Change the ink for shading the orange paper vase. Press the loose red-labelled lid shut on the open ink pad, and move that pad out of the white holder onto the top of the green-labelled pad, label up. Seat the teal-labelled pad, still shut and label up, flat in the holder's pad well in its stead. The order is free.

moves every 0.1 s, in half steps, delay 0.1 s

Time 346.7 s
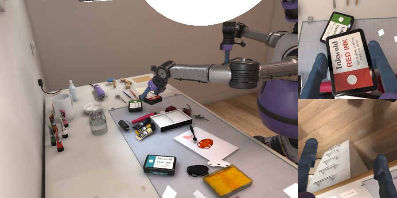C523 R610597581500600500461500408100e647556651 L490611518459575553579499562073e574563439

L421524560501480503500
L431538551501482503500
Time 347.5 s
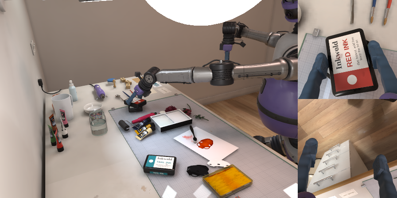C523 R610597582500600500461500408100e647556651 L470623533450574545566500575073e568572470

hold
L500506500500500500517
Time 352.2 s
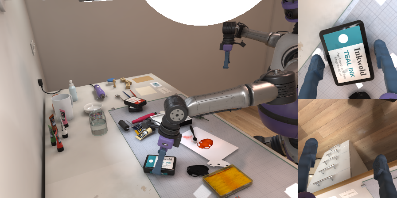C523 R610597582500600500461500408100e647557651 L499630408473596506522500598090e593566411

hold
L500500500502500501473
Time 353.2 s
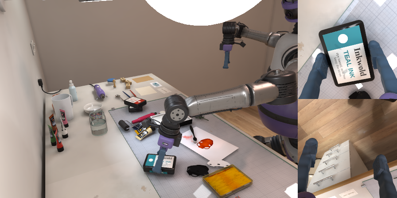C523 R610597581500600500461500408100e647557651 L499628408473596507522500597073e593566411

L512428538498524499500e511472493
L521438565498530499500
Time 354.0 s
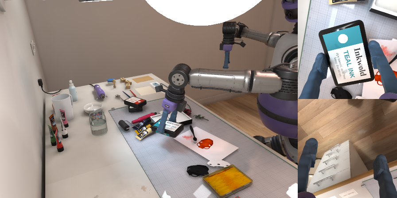C523 R610597582500600500461500408100e647556651 L509612442478596516561501579073e597561407

L533500607501534498500
L533500607500534500500
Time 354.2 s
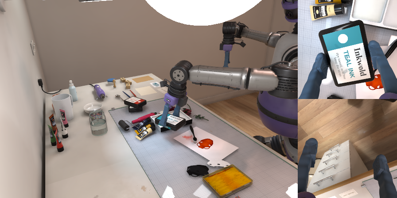C523 R610597581500600500461500408100e647557651 L513612454480596519570500571073e596560408

L532504604500532500500
L532510604501532498500
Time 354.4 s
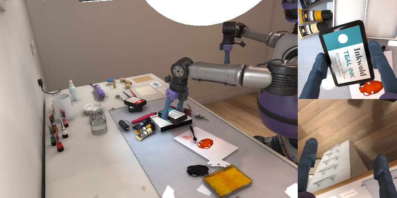C523 R610597582500600500461500408100e647557651 L517612466483596521579501562073e594559410

L532516604501532498500
L527528589502530501500
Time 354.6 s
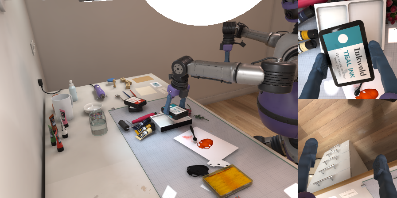C523 R610597582500600500461500408100e647557651 L520613478486596523586500552073e591558413

L522540567502526501500e476500528
L512542538501516498500e484502518
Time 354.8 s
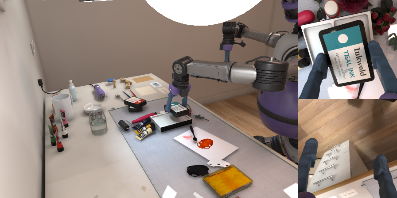C523 R610597582500600500461500408100e647557651 L523617487488596524591500542073e588558417

L504534512e493506507
L502520501502502501500e501504498
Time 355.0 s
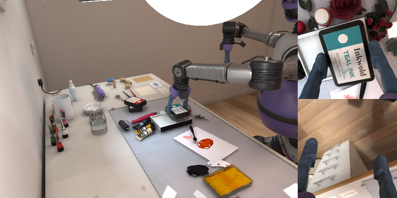C523 R610597582500600500461500408100e647556651 L524621490490596525593500537073e586558419

L500506500
hold
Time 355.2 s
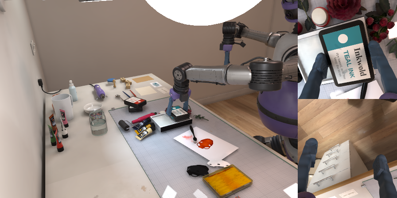C523 R610597582500600500461500408100e647557651 L524623490490596526593500537073e586559419

hold
L500502500
L500504500500498500500
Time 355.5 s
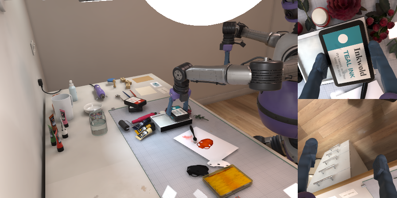C523 R610597582500600500461500408100e647557651 L524623490490596526593500537073e586559419

L500508500
L500512500
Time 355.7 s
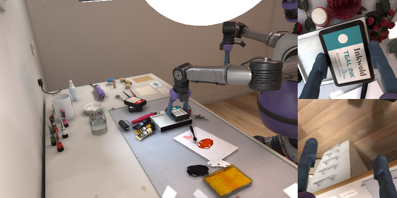C523 R610597582500600500461500408100e647557651 L524624490490596526593500537073e586559419

L500514500
L500512500
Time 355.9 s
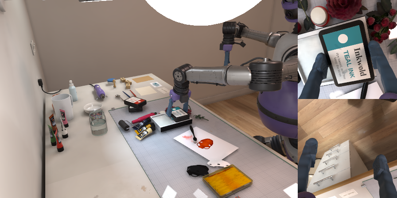C523 R610597582500600500461500408100e647557651 L524625490490596526593500538073e586559420

L500506500
hold
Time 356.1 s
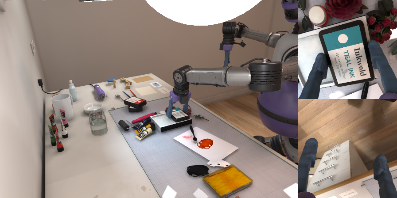C523 R610597582500600500461500408100e647557651 L524626490490596526593500538073e586560420

hold
L500502500500500500517
hold
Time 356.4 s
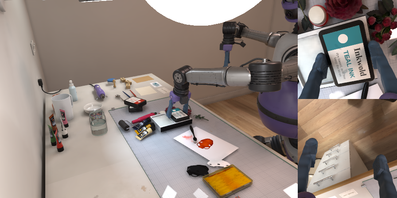C523 R610597582500600500461500408100e647557651 L524626490490596526593500537073e586560420

hold
hold
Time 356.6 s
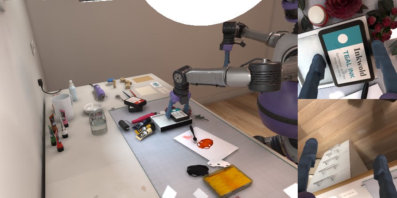C523 R610597582500600500461500408100e647557651 L524626490490596526593500537090e586560420

L500492500
L499478502
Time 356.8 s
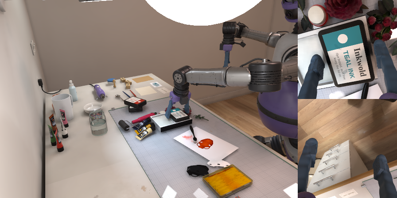C523 R610597582500600500461500408100e647557651 L524626490490596526593500537090e586560420

L496458507
L493438515
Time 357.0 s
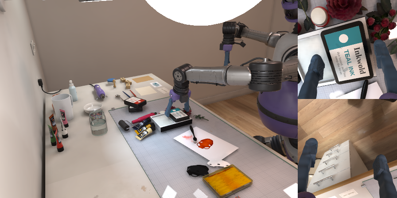C523 R610597582500600500461500408100e647557651 L524623490490596526593500537090e586559420

L491428523500500500510
L487430532
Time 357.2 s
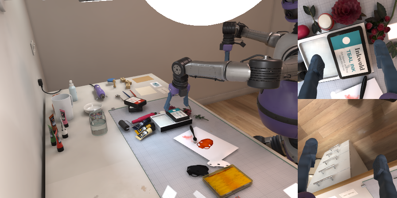C523 R610597582500600500461500408100e647557651 L523616492489596526593500537090e585557421

L486442534
L489460529
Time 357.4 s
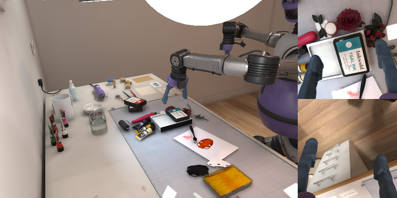C523 R610597582500600500461500408100e647557651 L522608496489596526593500537100e584555423

L491478518
hold
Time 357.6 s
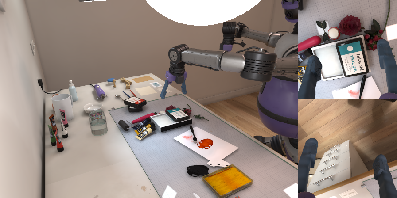C523 R610597582500600500461500408100e647557651 L521604499490596526593500537100e582553426

hold
L502500501
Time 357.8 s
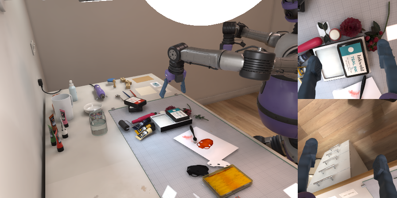C523 R610597582500600500461500408100e647557651 L520604499490596526593500537100e582552427

hold
L500500500
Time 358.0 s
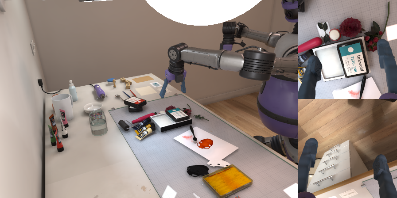C523 R610597582500600500461500408100e647557651 L521604500490596526593500537100e582552427

hold
hold
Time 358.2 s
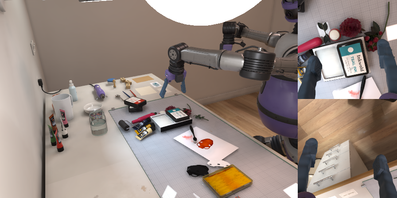C523 R610597582500600500461500408100e647557651 L521604499490596526593500537100e582552427

hold
hold
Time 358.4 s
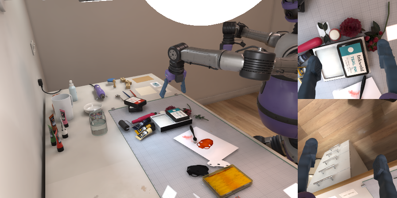C523 R610597582500600500461500408100e647557651 L521604499490596526593500537100e582552427

hold
hold
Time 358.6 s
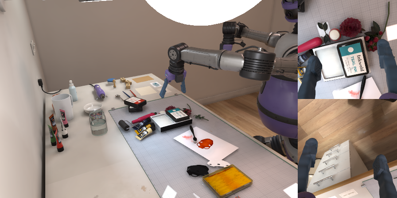C523 R610597582500600500461500408100e647557651 L521604499490596526593500537100e582552427

done
